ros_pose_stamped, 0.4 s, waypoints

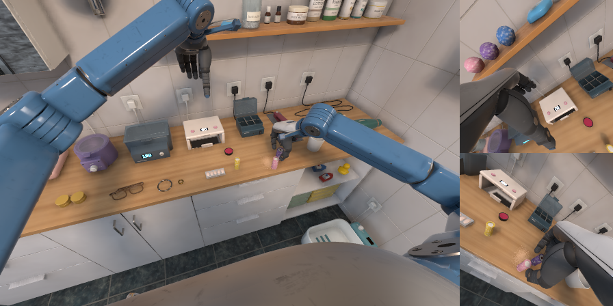R 632 -394 111, 0 1 -100, 100 0 0, 31, tips 22 30 176, 22 103 178, 9 62 105, -14 57 94, -30 55 85. L 825 -118 373, 0 0 -100, -100 0 0, 136, tips 22 15 175, 30 -149 177, 6 -149 178, -18 -150 173, -40 -147 146. Camera 136 -26 692, 67 -19 -72, -28 -96 0
right_pose: {position: {x: 0.6315, y: -0.3940, z: 0.1110}, orientation: {x: -0.707, y: -0.707, z: -0.001, w: 0.003}}
right_gripper: {position: 0.0311}
right_thumb: {thumb_x: 0.0216, thumb_y: 0.0299, thumb_z: 0.1763}
right_index: {index_x: 0.0217, index_y: 0.1031, index_z: 0.1781}
right_middle: {middle_x: 0.0088, middle_y: 0.0616, middle_z: 0.1054}
right_ring: {ring_x: -0.0138, ring_y: 0.0573, ring_z: 0.0938}
right_little: {little_x: -0.0305, little_y: 0.0555, little_z: 0.0847}
left_pose: {position: {x: 0.8255, y: -0.1185, z: 0.3735}, orientation: {x: 0.707, y: -0.707, z: -0.002, w: 0.001}}
left_gripper: {position: 0.1363}
left_thumb: {thumb_x: 0.0215, thumb_y: 0.0155, thumb_z: 0.1753}
left_index: {index_x: 0.0299, index_y: -0.1486, index_z: 0.1769}
left_middle: {middle_x: 0.0057, middle_y: -0.1491, middle_z: 0.1779}
left_ring: {ring_x: -0.0177, ring_y: -0.1499, ring_z: 0.1726}
left_little: {little_x: -0.0398, little_y: -0.1471, little_z: 0.1458}

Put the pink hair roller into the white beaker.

right_pose: {position: {x: 0.6301, y: -0.3986, z: 0.0857}, orientation: {x: -0.708, y: -0.707, z: 0.001, w: -0.003}}
right_gripper: {position: 0.0239}
right_thumb: {thumb_x: 0.0216, thumb_y: 0.0349, thumb_z: 0.1763}
right_index: {index_x: 0.0217, index_y: 0.0982, index_z: 0.1781}
right_middle: {middle_x: 0.0087, middle_y: 0.0617, middle_z: 0.1058}
right_ring: {ring_x: -0.0143, ring_y: 0.0573, ring_z: 0.0939}
right_little: {little_x: -0.0301, little_y: 0.0551, little_z: 0.0848}
left_pose: {position: {x: 0.8254, y: -0.1191, z: 0.3735}, orientation: {x: 0.707, y: -0.707, z: -0.001, w: 0.001}}
